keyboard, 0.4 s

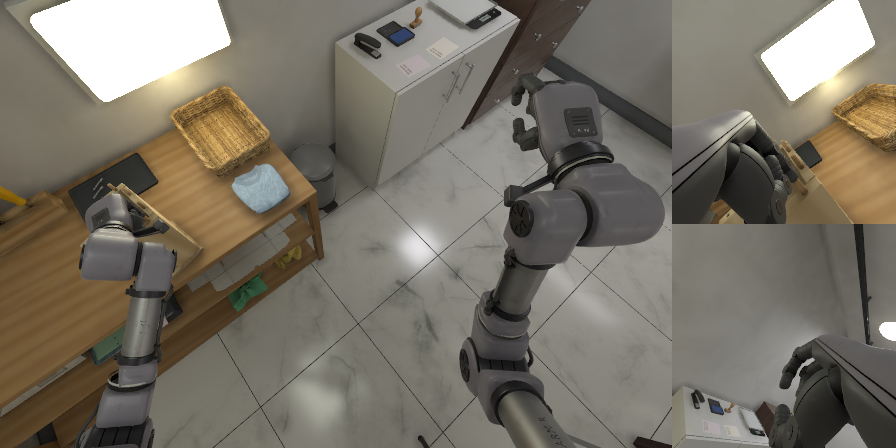R 293 359 362, 4 68 74, -9 -73 68, 8, tips 15 30 108, 22 62 110, 5 43 74, -11 40 66, -27 38 59. L -456 608 293, -17 94 31, 59 35 -73, 0, tips 21 -44 81, 20 -46 124, 5 -43 75, -11 -40 66, -27 -38 60. Base. Head 0 66. Camera 1676, 0 91 41, 100 0 0

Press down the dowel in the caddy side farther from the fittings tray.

R> x1 L> d1 f11 s2
